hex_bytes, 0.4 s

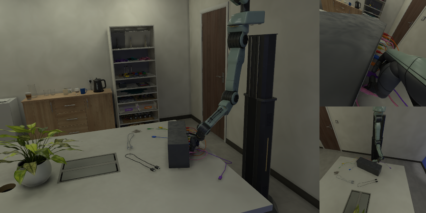R 190 784 1649, -27 96 5, 6 -4 100, 3, tips 22 39 129, 24 70 132, 8 54 76, -13 52 67. Base. Camera 1574, -1 26 97, 100 5 0

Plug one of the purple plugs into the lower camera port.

82C7EC81180B81382FFFF80D8587D280F7AE7D180080080080080080E800800800
